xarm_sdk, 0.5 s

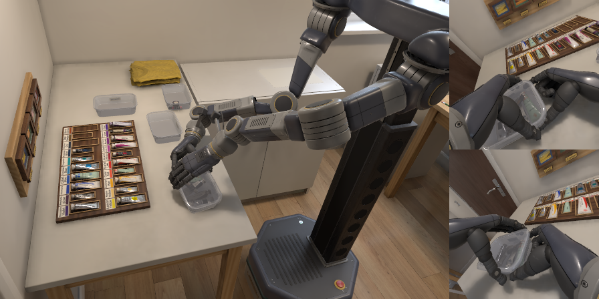R 574 -39 37, -10 90 -42, 99 11 0, 61, tips 15 -3 125, 14 100 125, 6 44 68, -10 41 61, -21 40 55. L 573 -21 49, 2 -26 -97, -100 -9 0, 96, tips 16 16 121, 21 -113 120, 4 -107 124, -13 -109 120, -28 -107 100. Base. Camera 792 748 804, -30 -72 -63, -94 32 9
right.set_servo_cartesian([574.3, -38.7, 36.9, -179.7, -65.1, 96.3])
right.set_gripper_position(536)
right.move_thumb(15.1, -3.3, 125.4)
right.move_index(14.1, 100.4, 125.2)
right.move_middle(5.9, 44.1, 67.8)
right.move_ring(-9.8, 41.1, 60.6)
right.move_little(-21.4, 39.9, 54.9)
left.set_servo_cartesian([573.3, -20.5, 49.2, 179.9, -14.9, -84.6])
left.set_gripper_position(850)
left.move_thumb(16.2, 16.3, 121.1)
left.move_index(21.2, -113.0, 120.3)
left.move_middle(4.0, -107.4, 123.9)
left.move_ring(-12.5, -109.5, 120.1)
left.move_little(-28.2, -106.8, 100.3)
base.move(0.0, 0.0, 0.0)

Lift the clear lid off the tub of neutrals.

right.set_servo_cartesian([574.4, -38.9, 37.2, -179.4, -65.1, 96.0])
right.set_gripper_position(377)
right.move_thumb(16.3, 26.1, 125.7)
right.move_index(15.5, 69.3, 128.5)
right.move_middle(6.6, 44.2, 65.9)
right.move_ring(-9.7, 42.6, 58.6)
right.move_little(-21.4, 40.9, 54.0)
left.set_servo_cartesian([574.3, -19.3, 54.3, 180.0, -15.1, -84.5])
left.move_thumb(9.9, -15.4, 124.2)
left.move_index(21.6, -88.4, 126.2)
left.move_middle(4.7, -95.8, 125.5)
left.move_ring(-11.6, -97.9, 123.0)
left.move_little(-28.1, -98.9, 104.5)
